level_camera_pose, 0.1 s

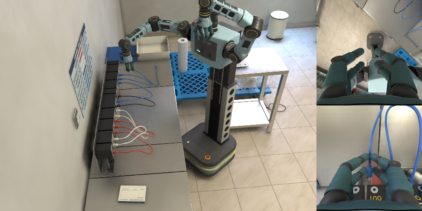R -288 1298 1895, 9 100 0, 5 0 -100, 0, tips 19 -7 132, 19 9 132, -19 14 131, -19 -12 131. L 207 825 1473, 0 100 0, -65 0 76, 22, tips 19 19 131, 19 -19 131, -19 -19 131, -19 19 132. Base. Camera 2325, -4 67 75, 100 6 0
R428825724509600500505500400000t500500500i500500500m500500500r500500500 L552706618500600500435500576022t500500500i500500500m500500500r500500500 B500500500

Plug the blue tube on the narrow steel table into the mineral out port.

R427824724509600500505500400000t500509496i500488495m500491497r500508497 Lt500500501i500499500
